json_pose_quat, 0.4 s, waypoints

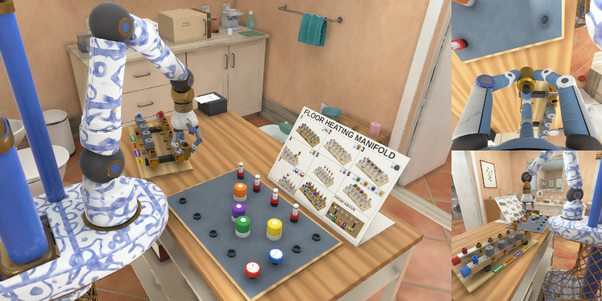R 370 145 159, 0 0 -100, -75 66 0, 26, tips 0 -21 146, 17 10 146, -19 11 146. Base. Camera -97 -818 801, 47 71 -52, 84 -54 1
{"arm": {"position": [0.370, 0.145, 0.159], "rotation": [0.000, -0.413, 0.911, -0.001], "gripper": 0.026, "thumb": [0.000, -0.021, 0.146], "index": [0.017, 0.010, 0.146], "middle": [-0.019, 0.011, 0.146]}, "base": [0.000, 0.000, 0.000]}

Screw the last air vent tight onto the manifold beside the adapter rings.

{"arm": {"position": [0.321, 0.256, 0.165], "rotation": [-0.002, -0.618, 0.786, 0.004], "gripper": 0.012, "thumb": [0.000, -0.009, 0.141], "index": [0.003, 0.001, 0.139], "middle": [-0.004, 0.001, 0.138]}}
